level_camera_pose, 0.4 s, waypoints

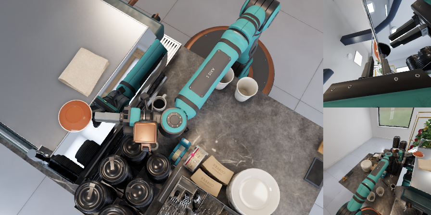R -185 948 260, -99 -10 6, -10 99 1, 20. Camera 1360, 0 96 29, 100 0 0
R454737315401490506490599501020

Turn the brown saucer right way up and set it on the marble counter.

R448736316
